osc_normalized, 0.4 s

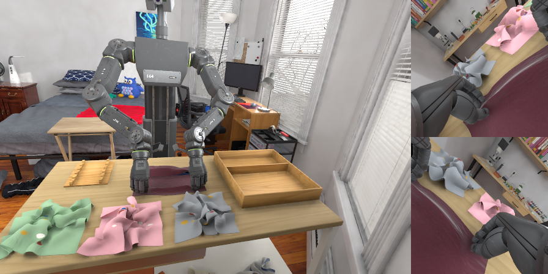R 606 -92 13, -1 0 -100, 100 0 -1, 1, tips 13 30 105, 18 43 106, 4 45 105, -11 44 103, -23 47 92. L 608 93 13, -1 0 -100, -100 0 1, 10, tips 13 -27 105, 18 -52 106, 3 -47 105, -11 -44 103, -23 -46 92. Base. Camera 1273 -71 499, -89 26 -37, 25 96 8

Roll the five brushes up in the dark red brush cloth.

[-0.001, 0.001, 0.002, 0.000, 0.000, 0.000, 1.00, -0.001, 0.038, 0.002, 0.000, -0.009, -0.003, -0.003, 0.003, -0.001, 0.000, -0.017, 0.001, -0.001, -0.029, 0.001, 0.000, -0.001, 0.004, 0.000, 0.000, 0.000, 1.00, -0.003, -0.034, 0.003, 0.001, 0.021, 0.001, 0.000, 0.039, 0.002, 0.000, 0.020, -0.002, -0.002, 0.019, 0.000, 0.000, 0.000, 0.000]
